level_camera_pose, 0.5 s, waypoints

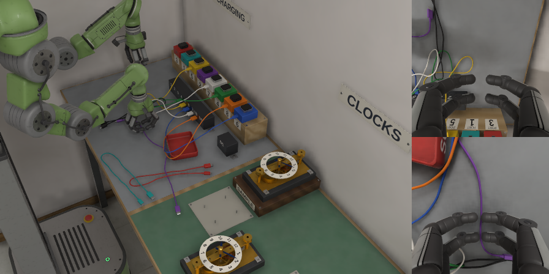R -250 1153 1305, 0 100 0, -87 0 -49, 4, tips 18 -11 128, 18 9 127, -18 9 126, -18 -9 126. L -288 1027 1566, 0 100 0, -49 0 87, 15, tips 18 16 131, 18 -16 131, -18 -16 130, -18 16 130. Base. Camera 1966, 0 68 74, 100 1 0
R438788576500600500413500451004t500500500i500500500m500500500r500500500 L428757642500600500451500587015t500500500i500500500m500500500r500500500 B500500500

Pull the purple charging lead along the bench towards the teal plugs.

R437792576500600500413500451016t500495503i500507504m500507504r500493504 L428757642498600499451500587015 B500499500
